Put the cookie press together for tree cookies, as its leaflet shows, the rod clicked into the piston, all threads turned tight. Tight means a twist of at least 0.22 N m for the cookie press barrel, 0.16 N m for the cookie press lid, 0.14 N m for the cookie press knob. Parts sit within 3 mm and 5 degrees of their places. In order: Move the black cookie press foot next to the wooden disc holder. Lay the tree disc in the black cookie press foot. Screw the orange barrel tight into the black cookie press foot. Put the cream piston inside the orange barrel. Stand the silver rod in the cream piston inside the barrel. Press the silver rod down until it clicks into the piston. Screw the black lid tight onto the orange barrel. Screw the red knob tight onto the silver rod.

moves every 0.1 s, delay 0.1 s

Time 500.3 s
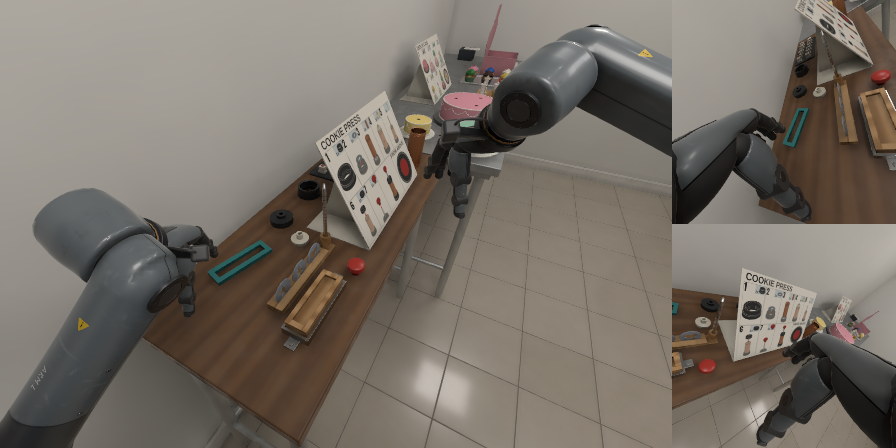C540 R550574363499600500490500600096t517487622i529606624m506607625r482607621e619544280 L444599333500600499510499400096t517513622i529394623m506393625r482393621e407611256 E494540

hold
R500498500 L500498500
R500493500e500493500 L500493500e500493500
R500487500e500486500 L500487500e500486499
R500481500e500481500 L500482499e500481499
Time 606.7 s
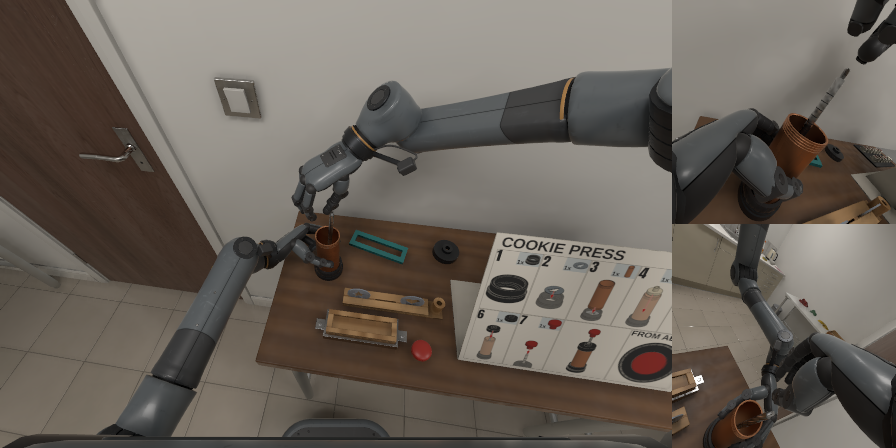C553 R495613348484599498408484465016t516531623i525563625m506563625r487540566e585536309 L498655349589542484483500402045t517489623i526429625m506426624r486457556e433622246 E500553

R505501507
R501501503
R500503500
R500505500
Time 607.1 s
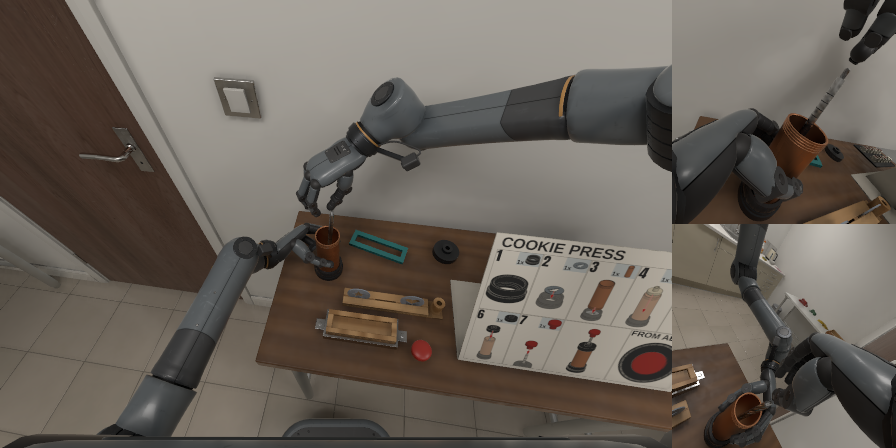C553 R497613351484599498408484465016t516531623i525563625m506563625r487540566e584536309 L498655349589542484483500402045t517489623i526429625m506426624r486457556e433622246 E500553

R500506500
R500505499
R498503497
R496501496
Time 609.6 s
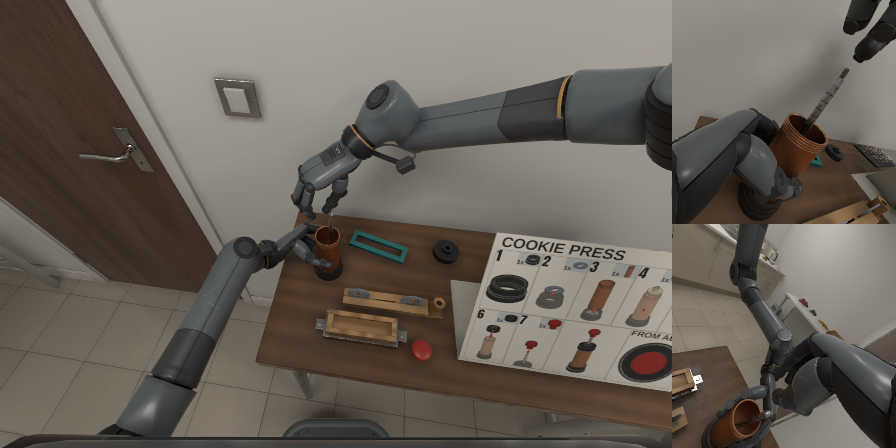C553 R494613349484599498408484465016t516531623i525563625m506563625r487540566e584536309 L499655349589542484483500402045t517489623i526429625m506426624r486457556e433622246 E500553

R508500508
R507500506
R502501501
R500503500
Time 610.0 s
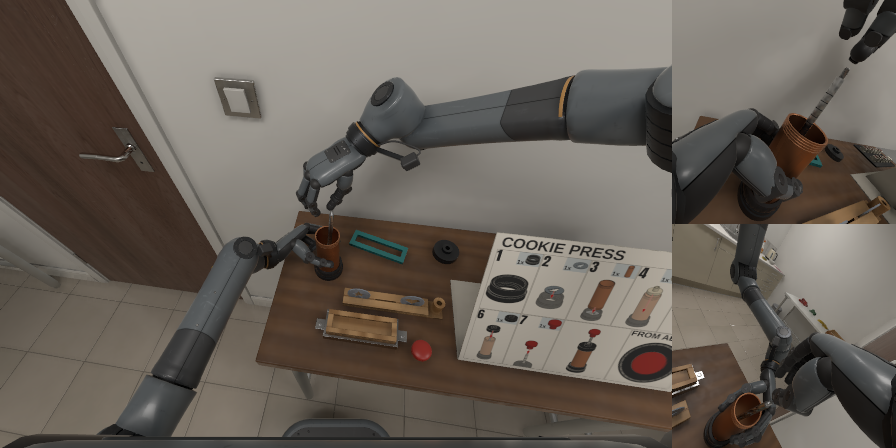C553 R497613351484599498408484465016t516531623i525563625m506563625r487540566e584536309 L498655349589542484483500402045t517489623i526429625m506426624r486457556e433622246 E500553

R499505500
R500506500
R500505500
R498503498
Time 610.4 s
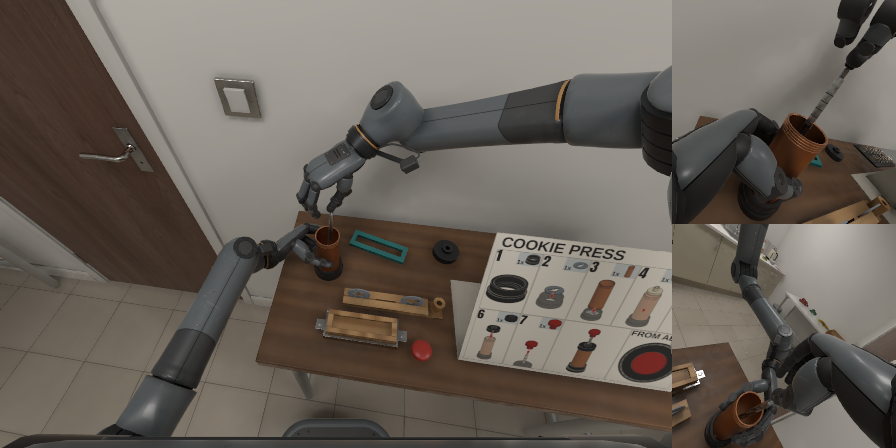C553 R497615351484599498408484465016t516531623i525563625m506563625r487540566e584537309 L499655349589542484483500402045t517489623i526429625m506426624r486457556e433622246 E500553

R496501495
R494500494
R495500495
R497503497
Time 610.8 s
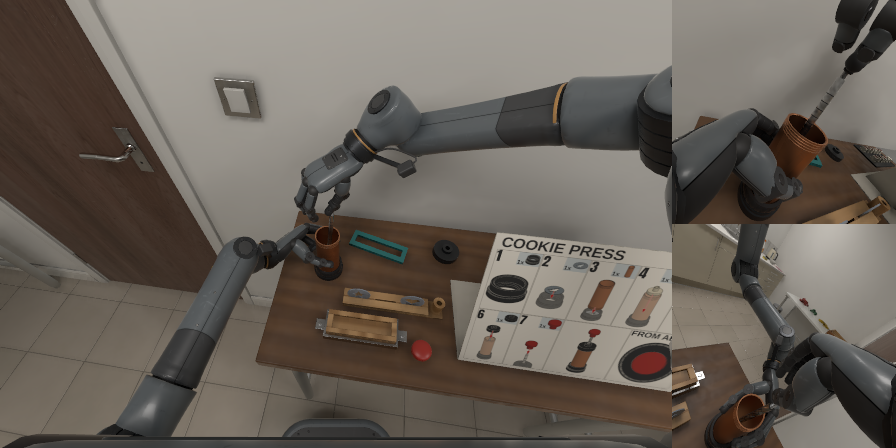C553 R495616349484599498408484465016t516531623i525563625m506563625r487540566e584538310 L498655349589542484483500402045t517489623i526429625m506426624r486457556e433622246 E500553

R500505500
R502506501
R502506500
R501507500
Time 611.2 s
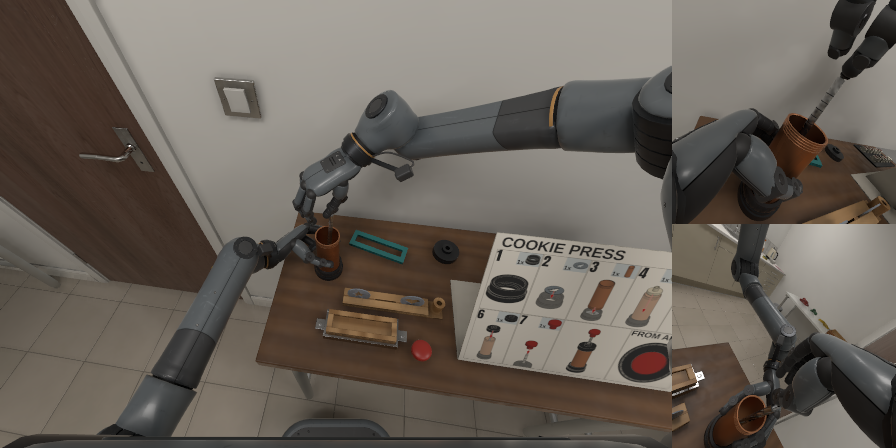C553 R495618349484599498408484465016t516531623i525563625m506563625r487540566e583539310 L499655349589542484483500402045t517489623i526429625m506426624r486457556e433622246 E500553

R501507500
R501505500
R500501500
R498493499
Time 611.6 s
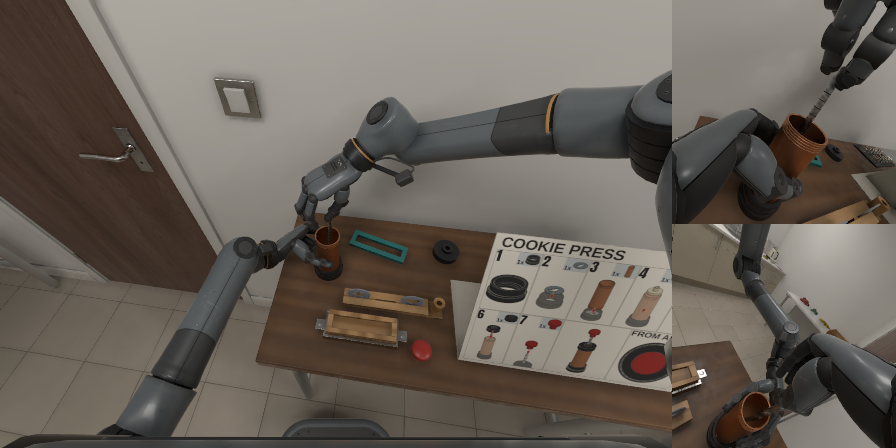C553 R495621349484599498408484465016t516531623i525563625m506563625r487540566e583540310 L499655349589542484483500402045t517489623i526429625m506426624r486457556e433622246 E500553

R497486499
R498485499
R499488499
R500491500
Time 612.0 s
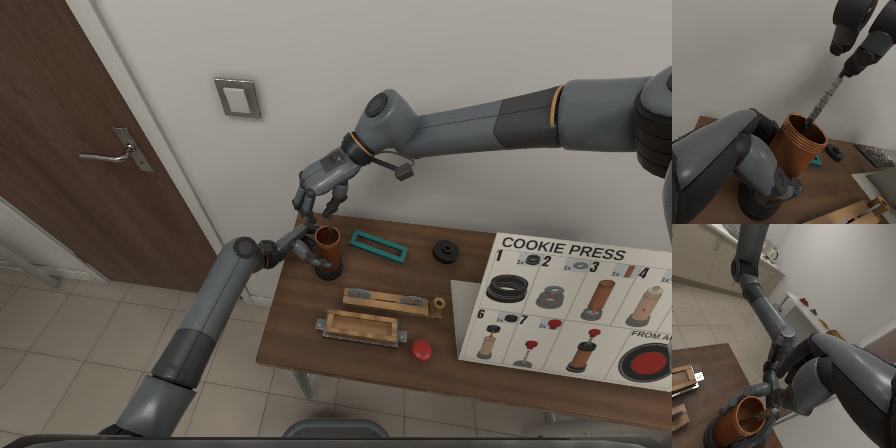C553 R494616349484599498408484465016t516531623i525563625m506563625r487540566e584538310 L499655349589542484483500402045t517489623i526429625m506426624r486457556e433622246 E500553

R500493500
R500496500
Lt502488499i500505499m499506499
hold
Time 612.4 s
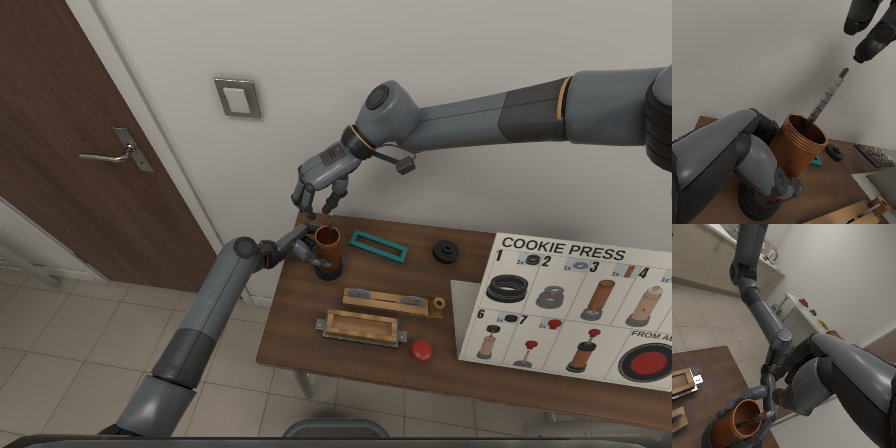C553 R494613349484599498408484465016t516531623i525563625m506563625r487540566e584536309 L498655349589542484483500402045t517489623i526429625m506426624r486457556e433622246 E500553

hold
R503501503
R506501506
R506501506
R504502504
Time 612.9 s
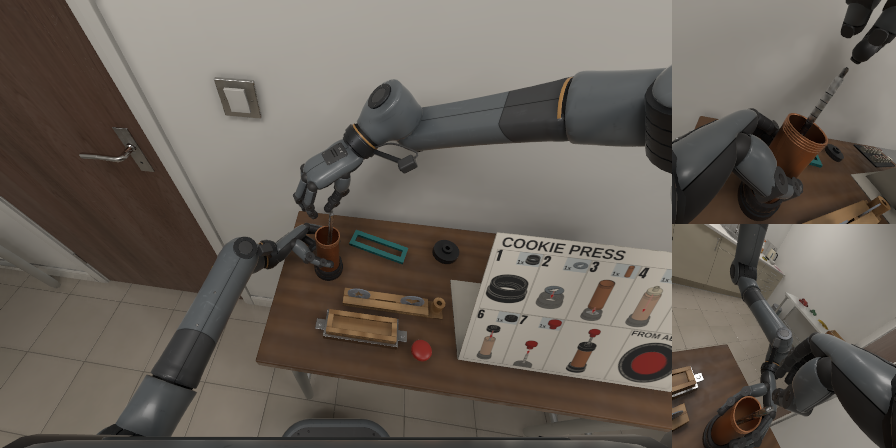C553 R496613350484599498408484465016t516531623i525563625m506563625r487540566e584537309 L499655349589542484483500402045t517489623i526429624m506426624r486457556e433622246 E500553

R502503502
R500504501
R500504500
R500504499
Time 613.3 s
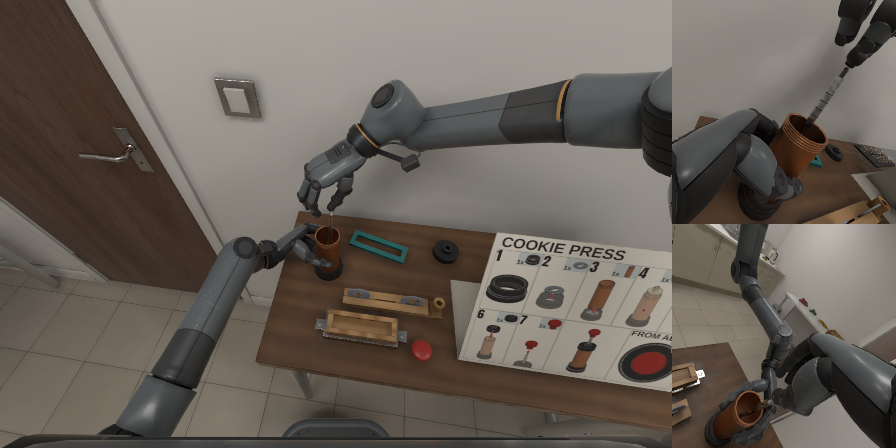C553 R497615351484599498408484465016t516531623i525563625m506563625r487540566e584538309 L498655349589542484483500402045t517489623i526429624m506426624r486457556e433622246 E500553

R499504498
R498503496t501498501
R497503496t501497501
R497503496t501496502
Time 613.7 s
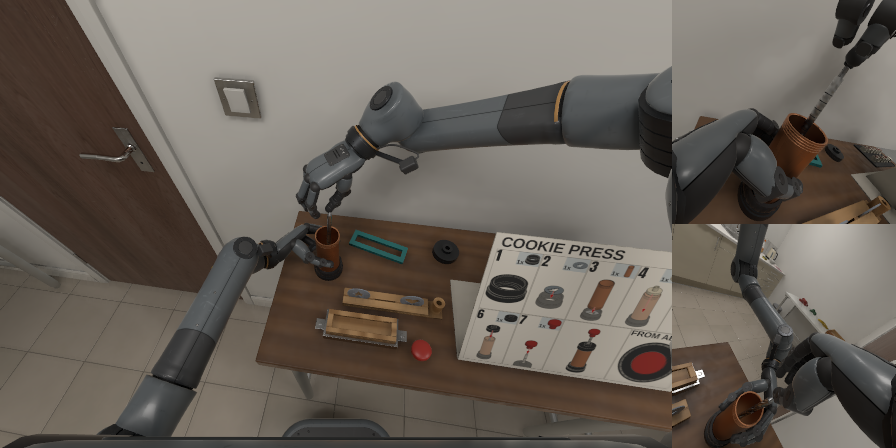C553 R496615351484599498408484465013t517533623i525563625m506563625r487540566e584538310 L498655349589542484483500402045t517489623i526429624m506426624r486457556e433622246 E500553

R497503496t500495502
R498503497
R499504498t500494501
hold
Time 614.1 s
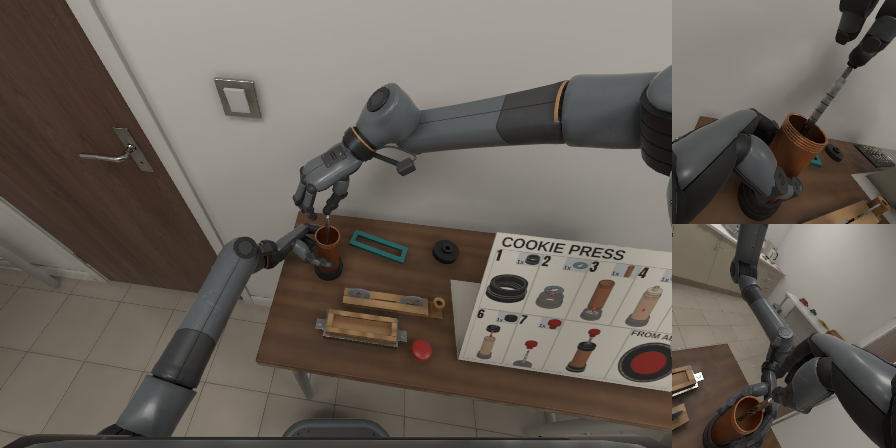C553 R495615350484599498408484465014t517533624i525563625m506563625r487540566e584537310 L498655349589542484483500402045t517489623i526429624m506426624r486457556e433622247 E500553

Rt500494501
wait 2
R500507499t499494501
R500509500
R501510500
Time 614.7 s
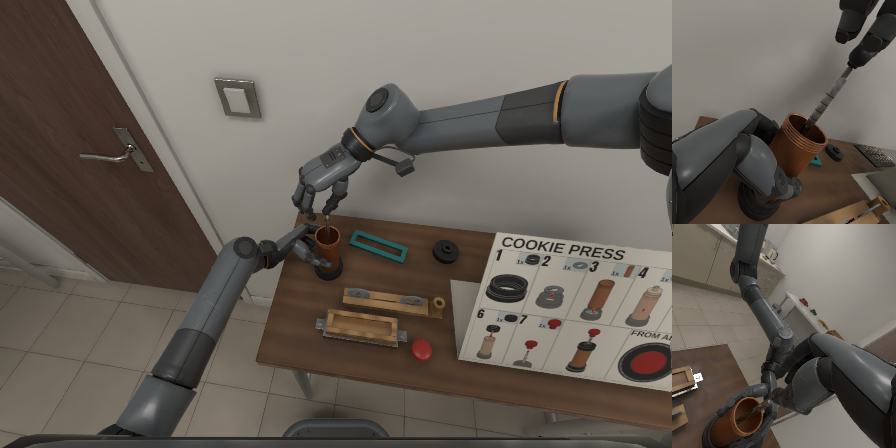C553 R494615349484599498408484465015t517532623i525563625m506563625r487540566e584537310 L498655349589542484483500402045t517489623i526429624m506426624r486457556e433622247 E500553

R502511500
R502511500t499492502
Rt499491502
Rt499490502
Rt499489502
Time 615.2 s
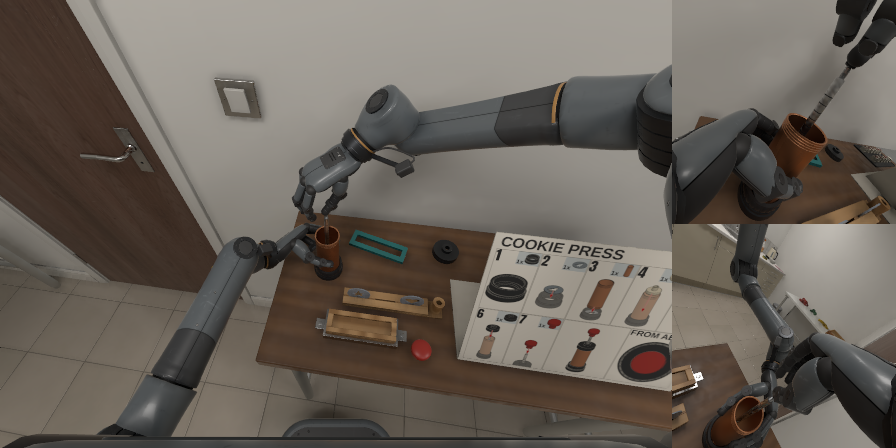C552 R495615350484599498408484465013t517534622i525563625m506563625r487540566e583538310 L498655349589542484483500402045t517489623i526429624m506425624r486457556e433622247 E500553

Rt499488502
R501507499t499487503 Lt500489499i500505499
R501504499
R501501500t499488503
R501499500t500490502
R501498500
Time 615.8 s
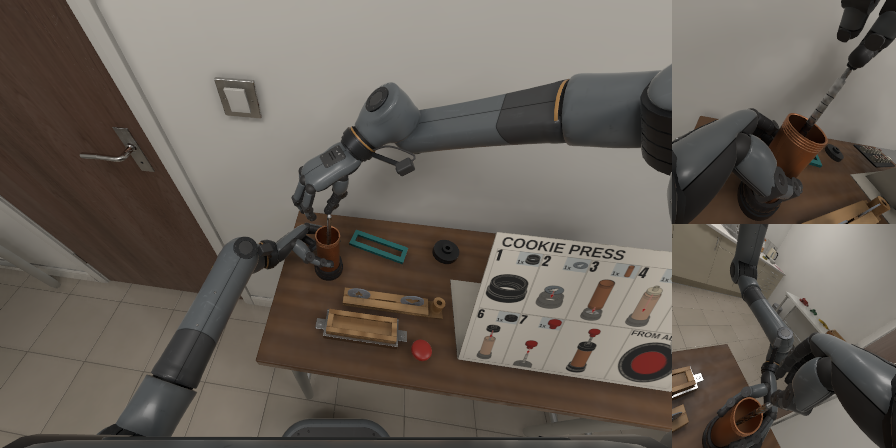C553 R495614349484599498408484465021t516526625i525563625m506563625r487540566e584537310 L499655349589542484483500402045t517489623i526429624m506425624r486457556e434622247 E500553

R501497500t501497500
R500497500t501500499
Rt500506499
Rt500508499
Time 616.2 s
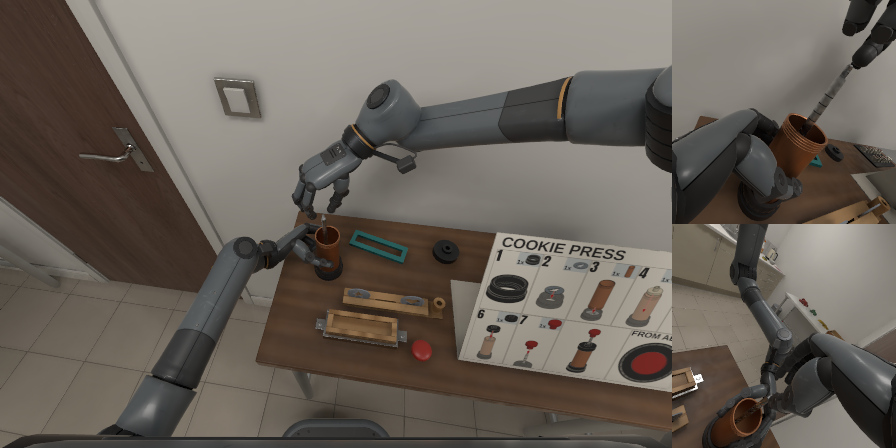C553 R495613349484599498408484465024t517522625i525563625m506563625r487540566e584536309 L499655349589542484483500402045t517489623i526429624m506426624r486457556e433622246 E500553

Rt500507499
hold
hold
R504490499500494500500t500498500i500503500m500503500
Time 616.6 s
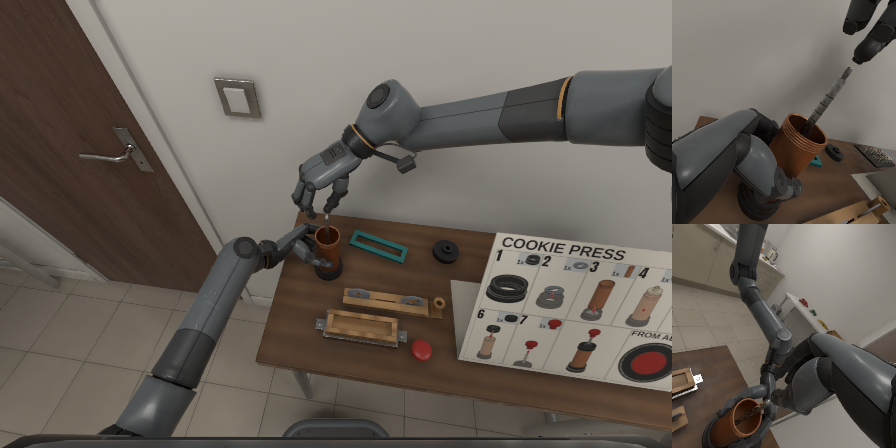C553 R495613349484599498408484465017t517530624i525563625m506563625r487540566e584536309 L499655349589542484483500402045t517489623i526429624m506426624r486457556e433622246 E500553

R509483497500486499500t500493500i501508500m500508500
R523495493501474498500t500487500i501513500m500513500e491496503
R536513490501463498500t500484500i502516500m500516500e488504505 Lt502488500m499506499
R543522491500458498500t500482500i502517500m500517500
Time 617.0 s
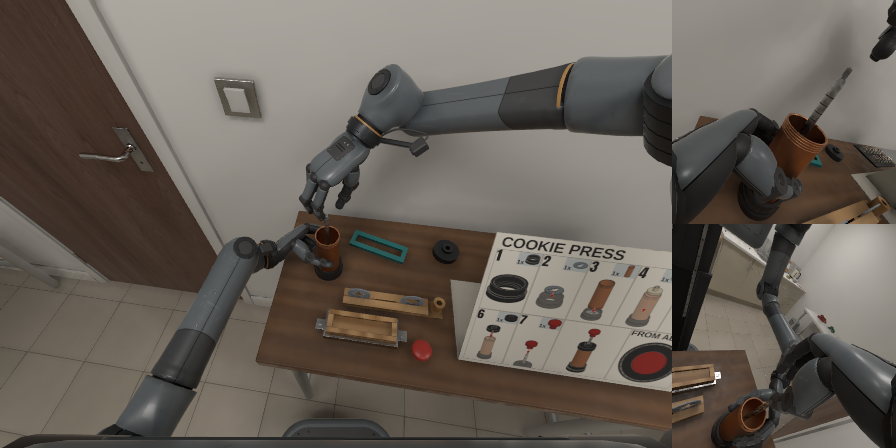C553 R502610347487599495421486440036t517521624i526573625m506573625r487540566e583534310 L499655349589542484483500402045t517489623i526429624m506426624r486457556e434622246 E500553

R543526493500457498500t500482500i502518500m500518500
R543527496501457498500t500482499i501515500m500518500
R543527498502457498500t500487500i501513500m500513500
R544526500502457499500
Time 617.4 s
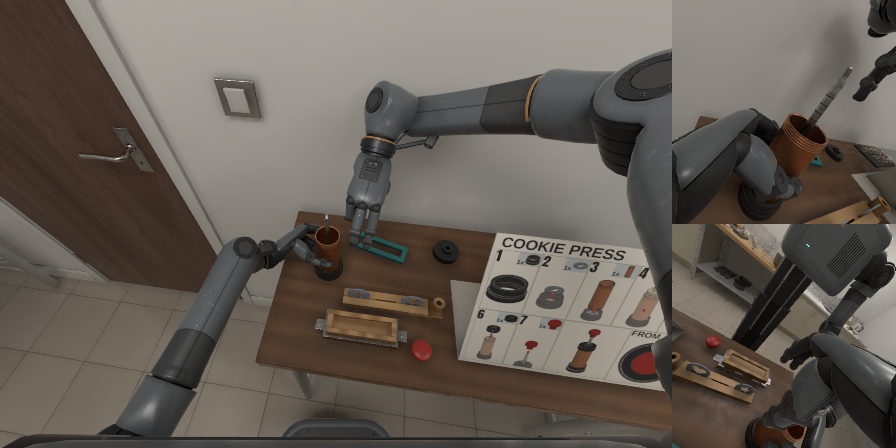C553 R520621343494599491473489404080t517499624i528595625m506596625r487540566e576540312 L498655349589542484483500402045t517489624i526429624m506426624r486457556e433622246 E500553

R545526503502457499500t500497500i500503500e488502503
R545525506502457499500e489496502
R545523508502456499500e494495501
R545521511502457500500e500492499
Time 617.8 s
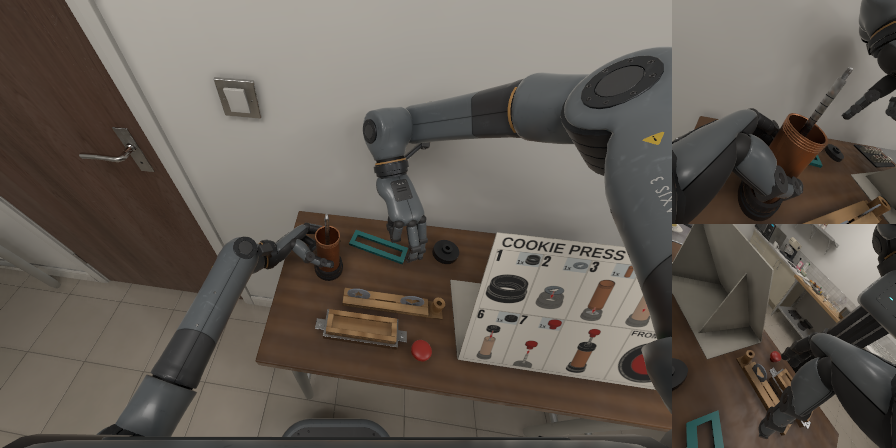C553 R540632345500600492536493407090t517493624i528600625m506600625r487540566e571541314 L498655349589542484483500402045t517489624i526429624m506426625r486457556e433622246 E500553

R546520513502457501500e506492498
R545519517502456501500e514495496
R544518519502456502500e519496495
R543520522502457502500e522497493
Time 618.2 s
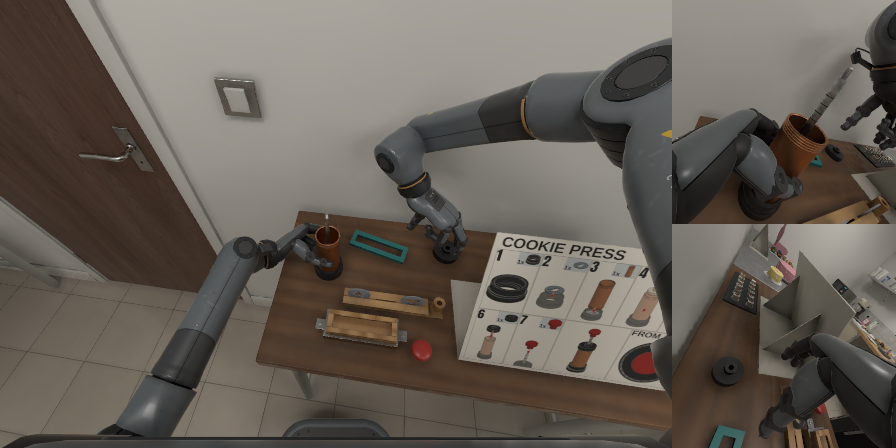C553 R559641351503600496585496448090t517493624i528600625m506600625r487540566e574538313 L499655349589542484483500402045t517489624i526429624m506426625r486457556e433622246 E500553

R540521523502458502500e524501492
R530523518501463502500
R519524513501469502500e516506494 Lt500488499i500505499m499506499
R509522506501480501500e512512496
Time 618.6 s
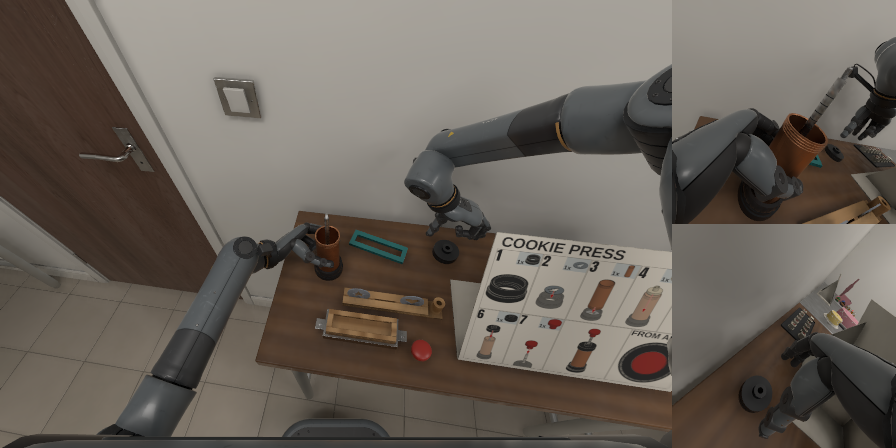C553 R574650360501600499600499503090t517493624i528600625m506600625r487540566e583538310 L498655349589542484483500402045t517489624i526429624m506426625r486457556e433622246 E500553

R502517502501490501500e507512498
R499510500
hold
hold
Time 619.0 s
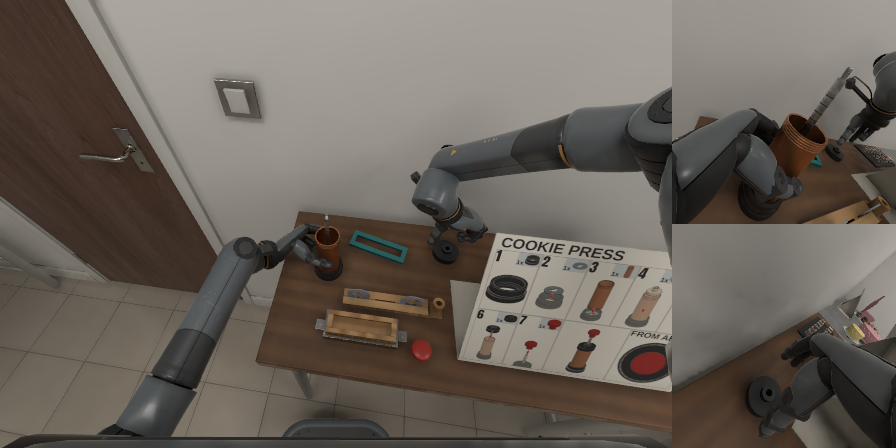C553 R576656361500600500598500517090t517493624i528600625m506600625r487540566e586543309 L498656349589542484483500402045t517489624i526429624m506426625r486457556e433622246 E500553

hold
R501509501500499500500t500504500i500496500m500495500 Lt501479497i500509498m499511497r500500501
R502518502 Lt502466492i499516496m499517494
R502523502t500504500i500496500 Lt503461490i499518495m500519493
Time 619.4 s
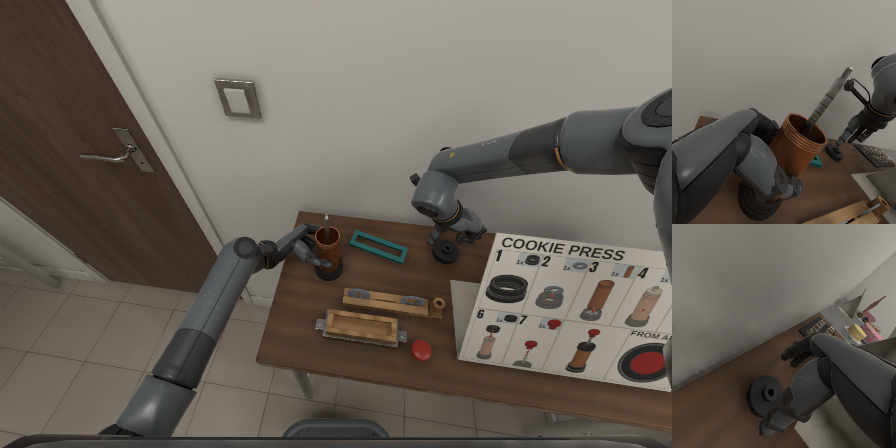C553 R576659361500600500598500518085t517496624i528597625m506597625r487540566e586544309 L499655349589542484483500402044t517488624i526429624m506426625r486457557e433622246 E500553

R500522502t500503500i500496500m500495500 Lt503460489i499520494m500521493
R500520500t500503500i500496500m500495500
R500516500t500503500i500496500m500495500 Lr500500499
R500511500t500503500i500496500m500495500 Li499519495
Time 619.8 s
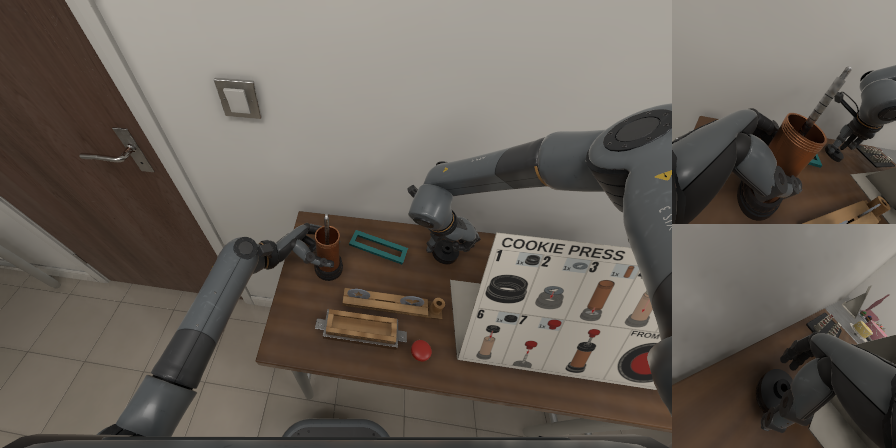C553 R576668361500600500598500518076t517500624i528592625m506591625r487540566e583551310 L499655349589542484483500402043t517487624i526430624m506426624r486457557e433622246 E500553

R499507500t500503500i500496500m500495500
Rt500503500i500496500m500495500
Ri500496500m500495500
Rt500503500i500496500m500495500
